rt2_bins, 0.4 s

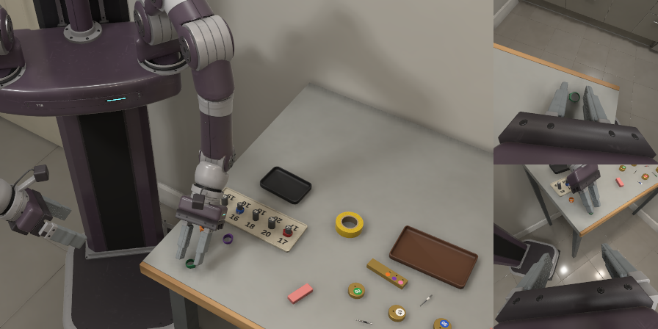R 425 -37 145, -11 67 -73, 92 35 18, 94. L 448 198 35, 57 -35 -74, -51 -86 0, 31. Camera 1432 192 1283, -70 9 -71, 13 99 0

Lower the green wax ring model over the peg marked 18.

0 128 128 128 128 128 128 0 128 127 118 129 130 128 174
